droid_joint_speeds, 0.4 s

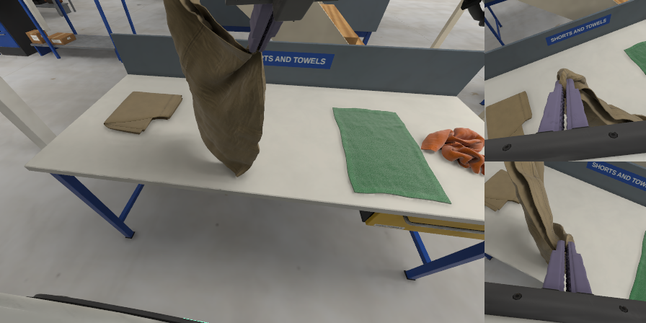R joints 99 11 -60 100 -118 101 60, 516 42 1251, 66 24 -71, 34 -94 0, 4. L joints 129 39 -91 65 -83 76 14, 656 253 1381, 72 -20 -66, -27 -96 0, 5. Torso joints 400. Base. Head 9 49. Camera 148 12 1366, 65 10 -75, 15 -99 0

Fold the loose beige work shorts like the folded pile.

[0.37, 0.14, -0.14, -0.32, 0.33, -0.03, -0.07, 0.98, 0.02, 0.15, -0.13, 0.37, -0.16, 0.01, 0.42, 1.00, 0.001, 0.000, 0.000, 0.000, 0.00, 0.00]
